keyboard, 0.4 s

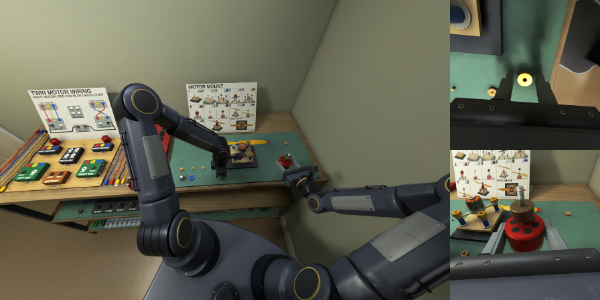R 276 583 388, -26 26 93, 96 0 27, 57. L -20 688 379, 0 100 0, 7 0 -100, 34. Base. Head 20 52. Camera 715, 0 79 62, 100 0 0

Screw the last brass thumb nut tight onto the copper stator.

R> x10 L> a1 x34
